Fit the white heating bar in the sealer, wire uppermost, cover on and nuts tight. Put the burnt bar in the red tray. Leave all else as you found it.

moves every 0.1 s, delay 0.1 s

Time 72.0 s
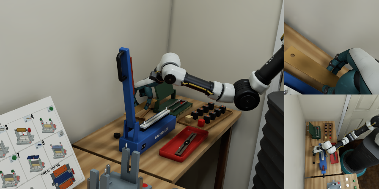C520 R517654633499600501413499550029t515525624i523569625m507569625r490542557l478541552e616630614

R535512501
R517512500
R506505499
hold
hold
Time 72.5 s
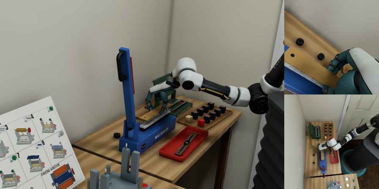C520 R526658633499600500413499550028t515525624i523569625m506569625r490542556l478542551e625632617

hold
Rr500501500l501498502
hold
hold
Rl501498501
hold
Rl501498501
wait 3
R501501499
R501504499
R501507499
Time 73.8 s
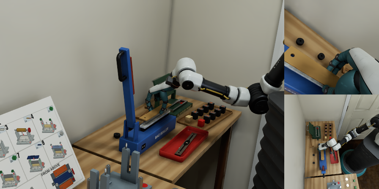C520 R527659633500600500413500550028t515525624i523569625m506569625r490543556l479538553e625633617

R500507499
R500504499
hold
hold
R501501499
R501505499
